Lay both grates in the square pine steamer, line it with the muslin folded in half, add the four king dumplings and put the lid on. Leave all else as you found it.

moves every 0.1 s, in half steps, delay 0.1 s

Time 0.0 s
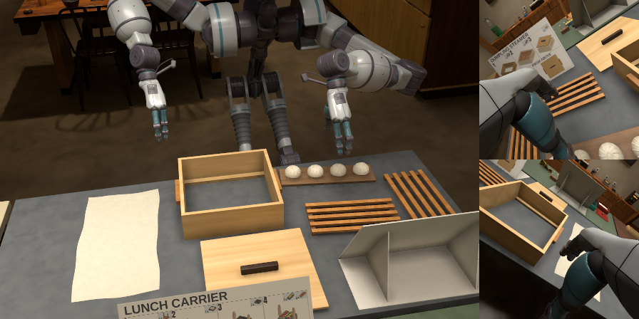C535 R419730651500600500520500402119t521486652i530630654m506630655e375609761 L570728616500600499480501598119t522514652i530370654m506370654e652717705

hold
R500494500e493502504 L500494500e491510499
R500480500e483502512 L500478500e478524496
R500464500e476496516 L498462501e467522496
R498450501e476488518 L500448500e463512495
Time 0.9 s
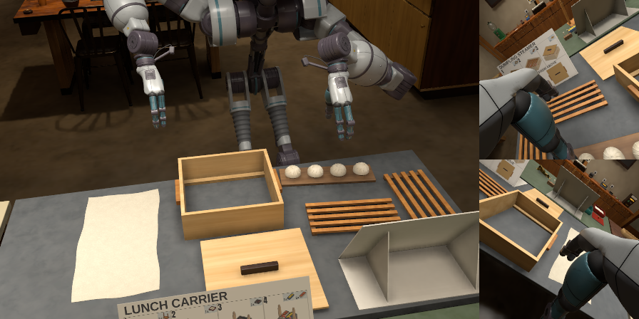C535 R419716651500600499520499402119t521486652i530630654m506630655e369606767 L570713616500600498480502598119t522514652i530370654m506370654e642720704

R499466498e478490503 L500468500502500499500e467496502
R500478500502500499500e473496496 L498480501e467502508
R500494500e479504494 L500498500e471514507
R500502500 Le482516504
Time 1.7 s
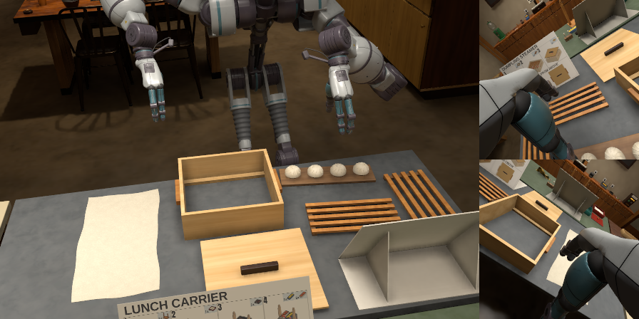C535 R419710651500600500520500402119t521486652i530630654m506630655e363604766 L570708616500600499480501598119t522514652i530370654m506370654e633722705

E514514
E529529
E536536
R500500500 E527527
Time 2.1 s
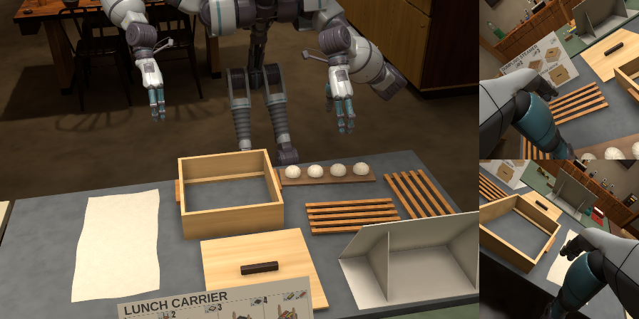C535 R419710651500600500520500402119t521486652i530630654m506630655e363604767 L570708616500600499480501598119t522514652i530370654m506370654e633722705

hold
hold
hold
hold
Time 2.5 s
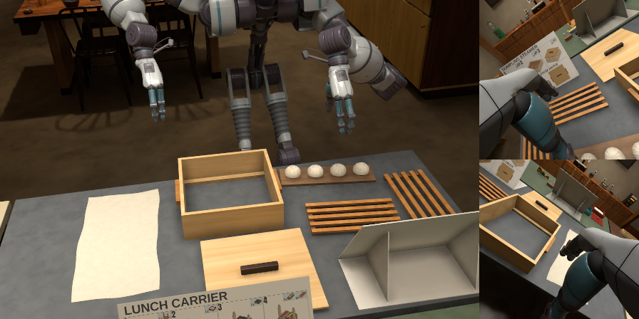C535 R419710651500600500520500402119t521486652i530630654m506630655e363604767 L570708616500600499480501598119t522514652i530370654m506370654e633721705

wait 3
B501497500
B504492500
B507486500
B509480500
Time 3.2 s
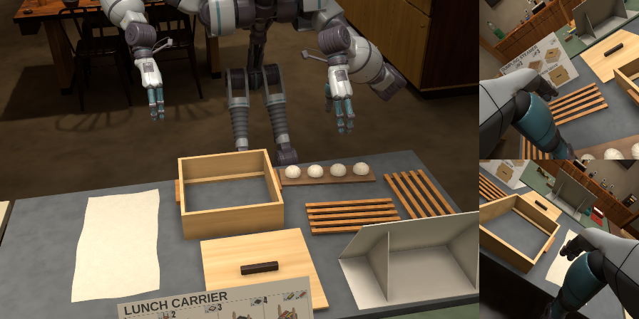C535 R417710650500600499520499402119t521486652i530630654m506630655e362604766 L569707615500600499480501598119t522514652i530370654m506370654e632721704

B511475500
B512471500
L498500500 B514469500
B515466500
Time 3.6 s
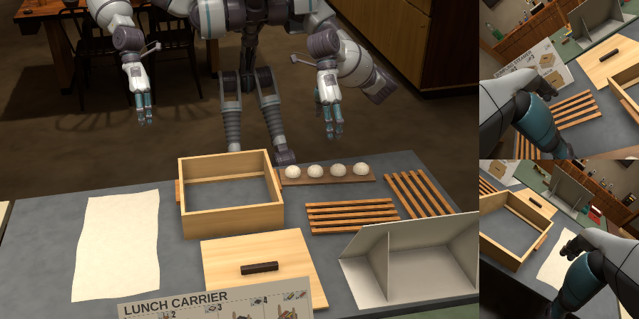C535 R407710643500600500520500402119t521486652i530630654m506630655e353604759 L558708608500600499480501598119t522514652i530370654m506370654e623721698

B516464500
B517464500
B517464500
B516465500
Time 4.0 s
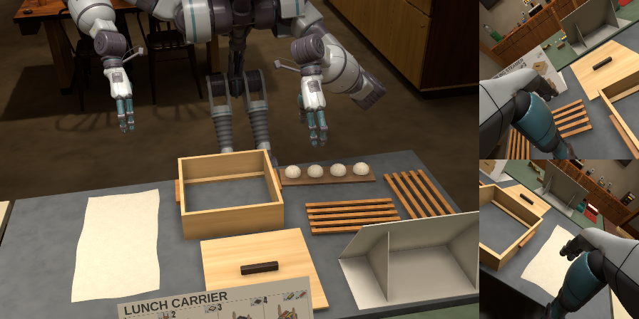C535 R393710633500600500520500402119t521486652i530630654m506630655e339604749 L544708598500600499480501598119t522514652i530370654m506370654e610722688

B515466500
B513469500
B512473500
B510477500
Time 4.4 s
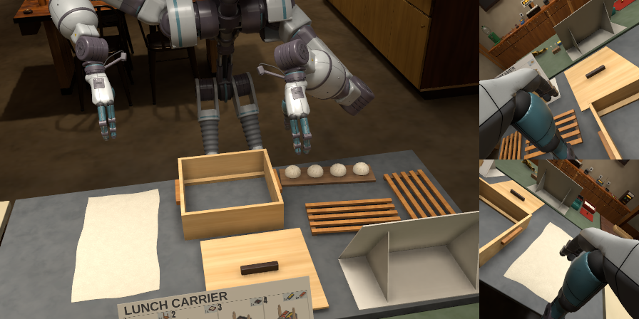C535 R380710624500600500520500402119t521486652i530630654m506630655e326604740 L532708589500600499480501598119t522514652i530370654m506370654e597721679

B508482500
B506487500
B504493500
hold
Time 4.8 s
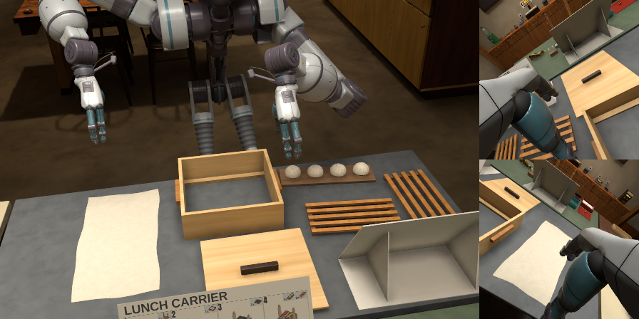C535 R374710619500600500520500402119t521486652i530630654m506630655e319604735 L525708584500600499480501598119t522514652i530370654m506370654e589721674

hold
hold
hold
hold
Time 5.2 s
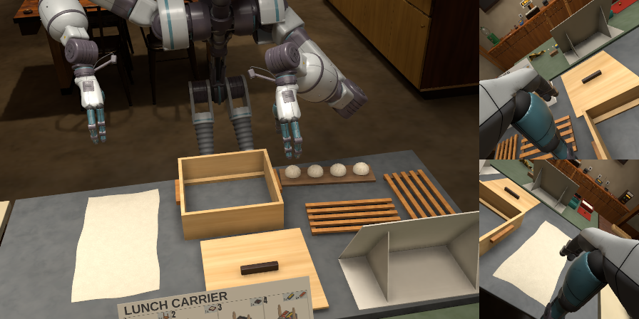C535 R375710619500600500520500402119t521486652i530630654m506630655e318604734 L526708584500600499480501598119t522514652i530370654m506370654e589721673

hold
hold
hold
hold
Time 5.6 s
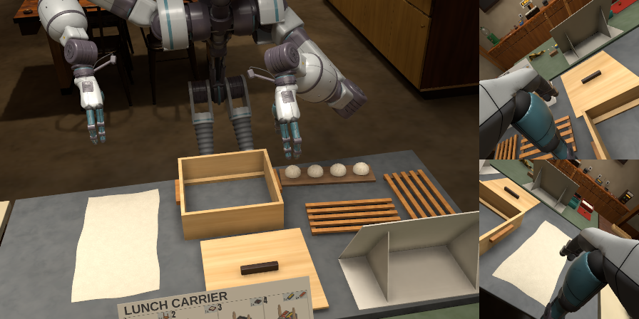C535 R374710619500600500520500402119t521486652i530630654m506630655e318604734 L525708584500600499480501598119t522514652i530370654m506370654e589722673

Li499500500m500505500
Li497500500m500529496
Li494500500m501561476
Li493500499m502564452
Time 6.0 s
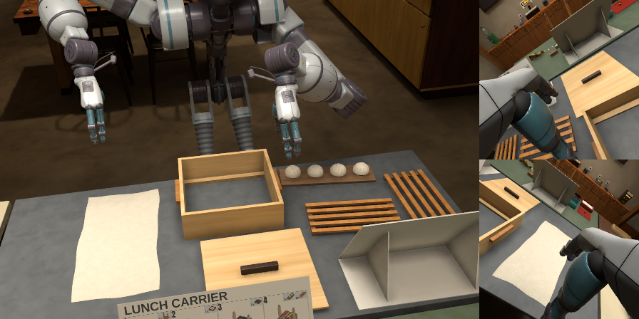C535 R374710619500600500520500402119t521486652i530630654m506630655e318604734 L525708584500600499480501598114t522514652i528370653m506388653e589721673

Lm502542448
Lm502517466
Lm501505488
Lm500502493
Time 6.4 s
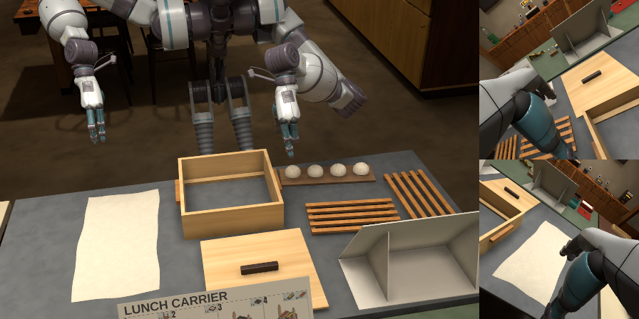C535 R374710619500600500520500402119t521486652i530630654m506630655e318604734 L526708584500600499480501598084t522514652i522374654m508444599e589721673

hold
Le514484502
Le533464503
Le543450505
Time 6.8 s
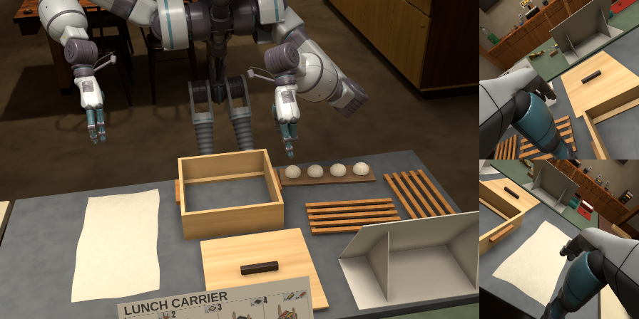C535 R374710619500600500520500402119t521486652i530630654m506630655e318604734 L525708584500600499480501598083t522514652i522374654m508445594e590720673

Le541450505
Le527464506
hold
hold
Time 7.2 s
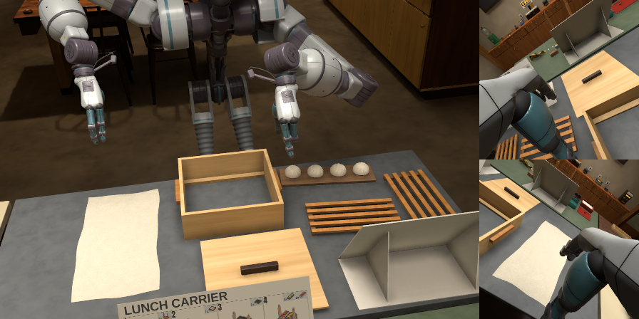C535 R374710619500600499520500402119t521486652i530630654m506630655e318604734 L526708584500600499480501598083t522514652i522374654m508445593e598711674

hold
hold
hold
L516508497t500497501i499503501
L533518492500502500500t500494501i500507500
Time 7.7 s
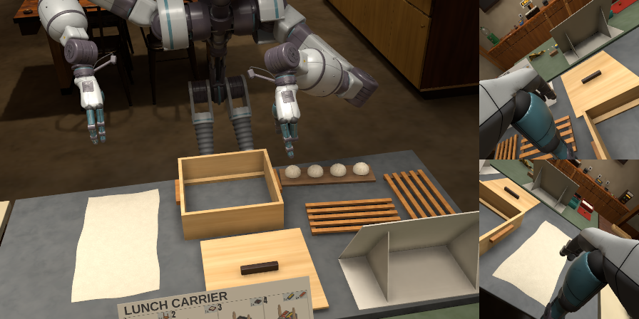C535 R374710619500600500520500402119t521486652i530630654m506630655e318604734 L526708584500600499480501598083t522514652i522374654m508445593e598711674

L555530487500504500500t500491501i500510500
L570538484500506500500t500490501i500510500
L580542483498506500500t500489500i500509500
L586546482498506500500t500489500i500510500e545508553
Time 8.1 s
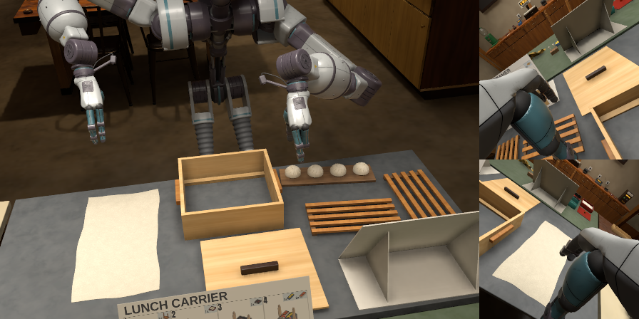C535 R374710619500600500520500402119t521486652i530630654m506630655e318604734 L536713581500600500483500599069t522505653i522385655m508445593e603713681

L588546481498508500500t500489500i500511496
L588546481498508500500t500490499i501510490
L586548482498506500500t500490495i502510485
L584552482500506500500t501489487i502509484
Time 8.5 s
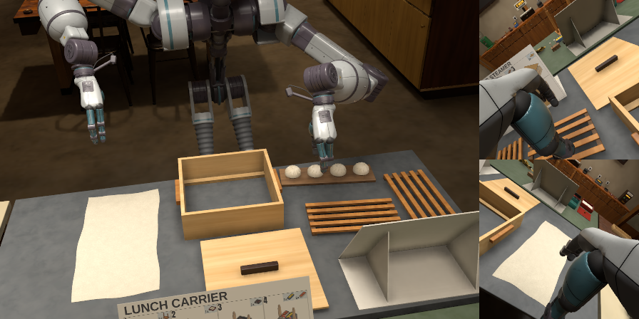C535 R374710619500600499520499402119t521486652i530630654m506630655e318604735 L555723577500600499489501599048t522491653i522400651m508445593e612714692

L582556482500506500500t502489483i502509490
L574564484498506500500t502492485i502509496
L562576486498504500500t501493491i501510499e514514534
L549584490t500492497i501505500e509518531
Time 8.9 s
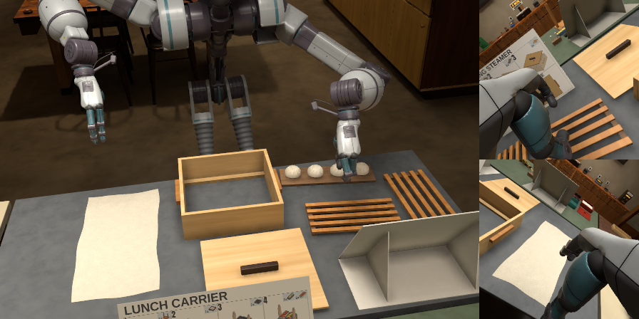C535 R374710619500600500520500402119t521486652i530630654m506630655e318604734 L572735573500600499493501600028t524477637i525411635m508445593e616717700

L534584494498502500500t500491499i501505500
L518582497t500493500i500504500
L508562497t500497500
L500542500t500499500i500502500
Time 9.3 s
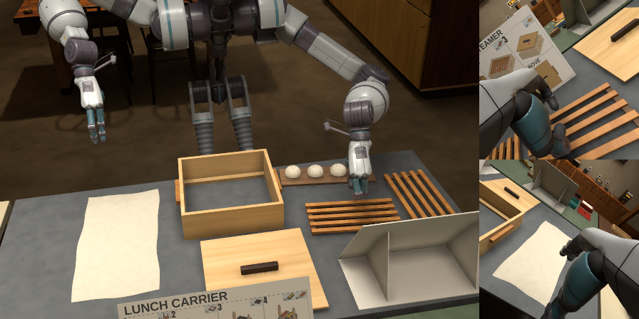C535 R374710619500600500520500402119t521486652i530630654m506630655e318604734 L580753572500600498495501600015t524468634i526419635m508445593e617722705

L500520500t500498500
L500508500t500497500
Lt500500499i500501499m500500499
Lt500498498i500504498m501500497
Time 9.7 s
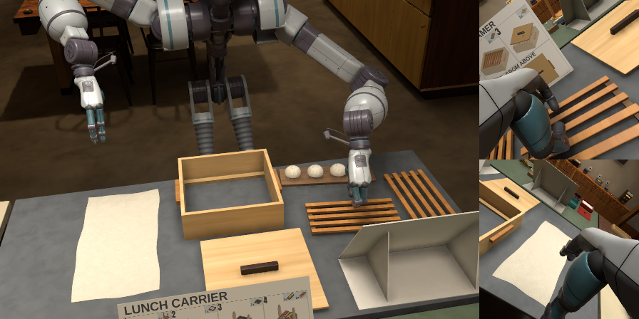C535 R374710619500600500520500402119t521486652i530630654m506630655e318604734 L580759571500600498495502600012t524465634i526421636m508445593e616724706

L500502500t500498500i500501500m501500500
L500514498t500498500i500501500m500501500
L501528494t500496499i500502499m500500498
L501544494500502500500t500499500i500498500m500500501
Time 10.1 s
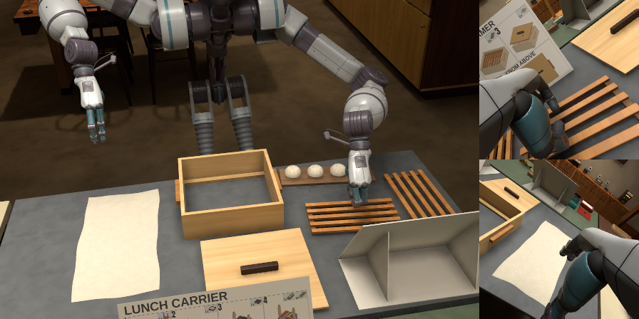C535 R374710619500600500520500402119t521486652i530630654m506630655e318604734 L580760571500600498495502600009t524463633i526422635m509446592e616724706

L501550494m500500501
L500544498
L500530498
L500524500
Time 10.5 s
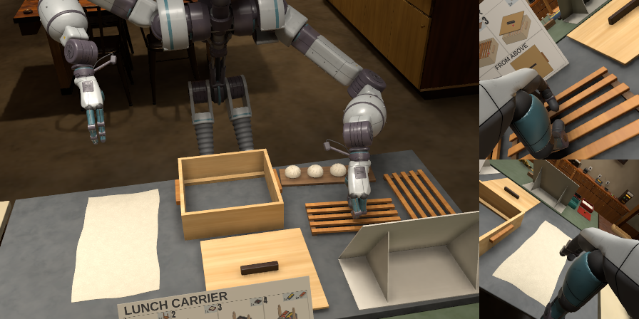C535 R374710619500600500520500402119t521486652i530630654m506630655e318604734 L580770570500600498496502600008t524462633i526421635m509446593e614728707

L498520500
L498512500
Le502494500
Li500500501
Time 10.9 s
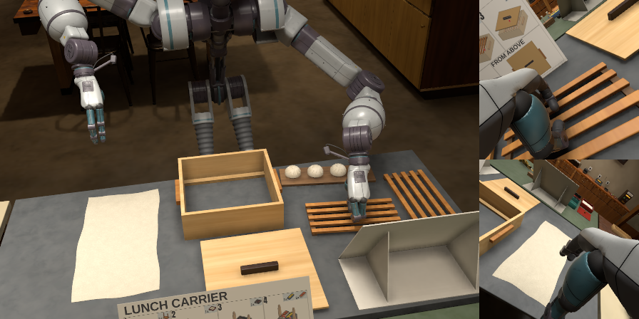C535 R374710619500600500520500402119t521486652i530630654m506630655e318604734 L581773570500600498496502600008t524462633i526421634m509446593e613729707

Li499500502
L500506502502500500500
L500508502i499499502
L500512502504500499500
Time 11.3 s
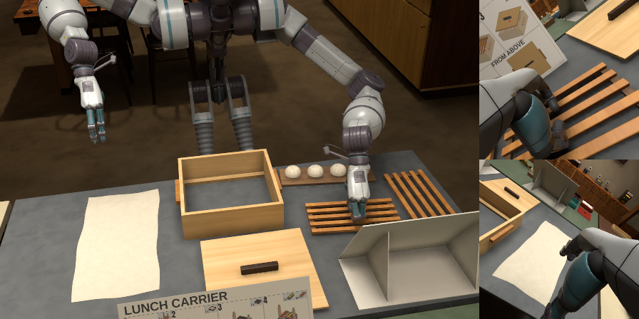C535 R374710619500600500520500402119t521486652i530630654m506630655e318604734 L581773570500600498496502600008t524462633i526421635m509446593e614728707

hold
Li499499502
Li499498502
hold
Lt500499500i500500502
Lt500495500i500504501
hold
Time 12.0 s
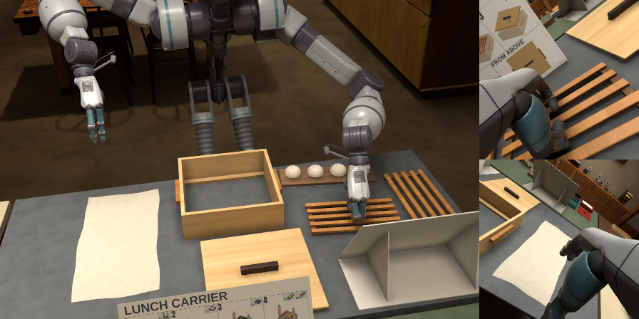C535 R374710619500600500520500402119t521486652i530630654m506630655e318604734 L581773570500600498496502600008t524462633i526421635m509446593e614728707

Lt500501500i500504500
Li500504501
Li500504501
Li500504501
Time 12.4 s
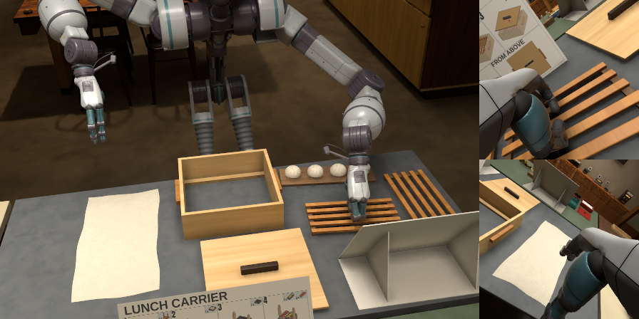C535 R374710619500600500520500402119t521486652i530630654m506630655e318604734 L581773570500600498496502600006t524461633i527425635m509446593e614728707

Li500504501
L498512502i501505500
Li500504500
Lt500498500i500501500
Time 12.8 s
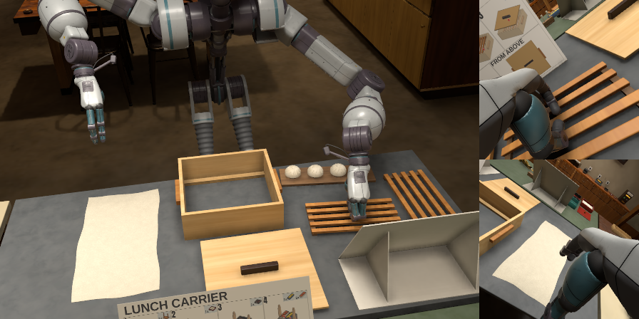C535 R374710619500600500520500402119t521486652i530630654m506630655e318604734 L581773570500600498496502600004t524462633i527430635m509446593e613728707

Lt500495499i500502499m500500498
Lt501493498i501504498m500501496
Lt501492497i501505497
Lt501492497i501507497m500500496
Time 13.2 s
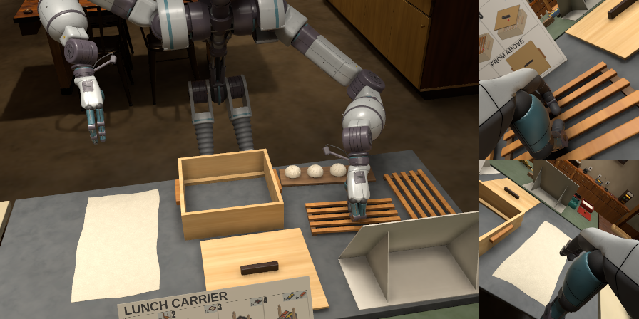C535 R374710619500600500520500402119t521486652i530630654m506630655e318604734 L581773570500600498496502600003t524461633i527430635m509446591e613728706

Lm500500496
Lm500500496
Lm500500496
hold
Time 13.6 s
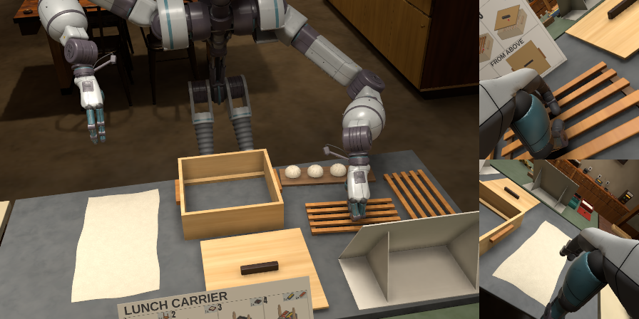C535 R374710619500600500520500402119t521486652i530630654m506630655e318604734 L581773570500600498496502600002t524461633i527430635m509446586e613728706

L500506502t501491496i501508496m500500496
L500486500t501489496i502509496m500500496
L500460500
L500428498i502510495m500499498
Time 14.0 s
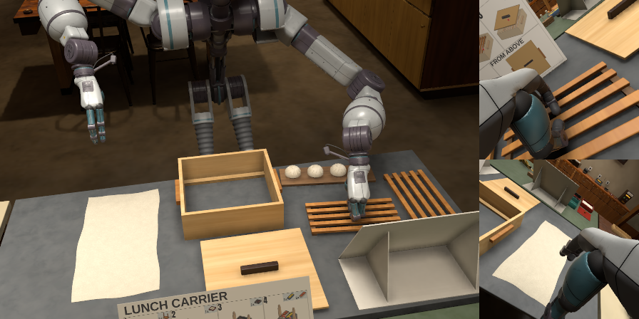C535 R374710619500600500520500402119t521486652i530630654m506630655e318604734 L581773570500600499496501600002t524461633i527430635m509446581e614728706

L500410500m500498499
L498398500
L498390500
L490390502502504498500e512456478
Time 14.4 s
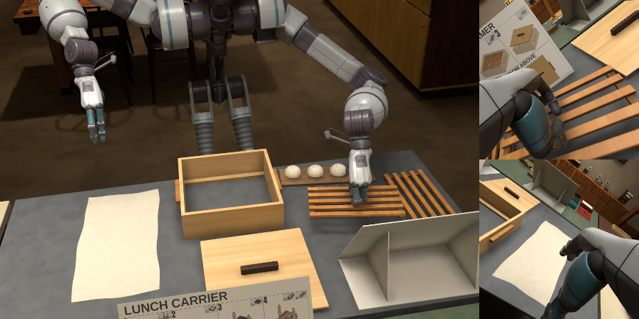C535 R374710619500600500520500402119t521486652i530630654m506630655e318604734 L580755570500600499496501600002t523460634i527430636m509444579e616722704

L474398504502510498500e510456474
L445420511502520498500
L416446518499530496500
L400472521499536494500
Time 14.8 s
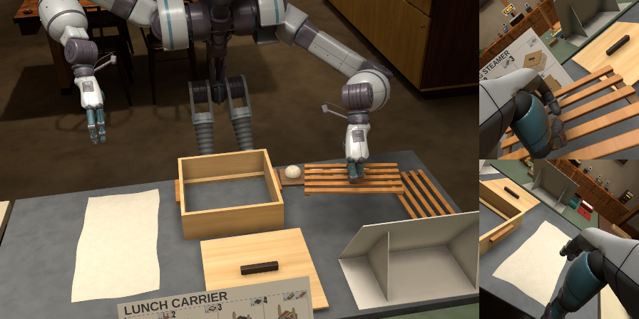C535 R374710619500600500520500402119t521486652i530630654m506630655e319604734 L575734571502600499503501600003t523460634i527430636m509444579e617714699

L398490521499538494500
L396498521499538496500t503489495m500500499
L396500521499538496500
L396500521499538496500e477502471
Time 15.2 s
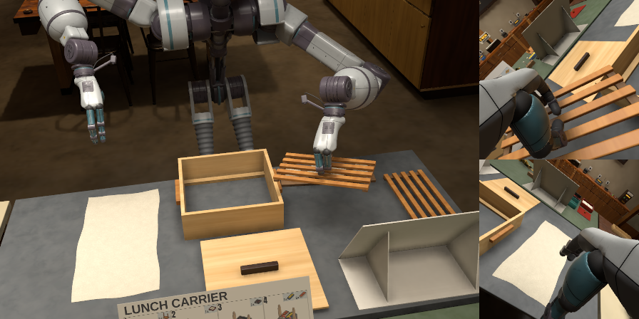C535 R374710619500600500520500402119t521486652i530630654m506630655e319604734 L553730576506600497530501595003t523460634i527430636m509444579e614715694

L396498521497538496500
L396498523497538496500
L396500523497538496500
L396500523497538496500
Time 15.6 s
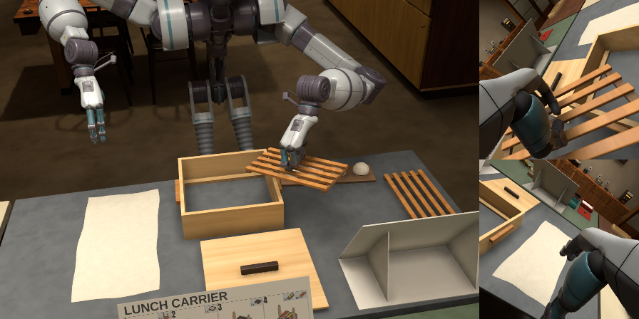C535 R374710619500600500520500402119t521486652i530630654m506630655e318604734 L531730580509599493556501583003t523460634i527430636m509444578e608716688

L398498523497538496500
L396498523495538497500
L396498523495538497500
L399500525495538497500e457500463
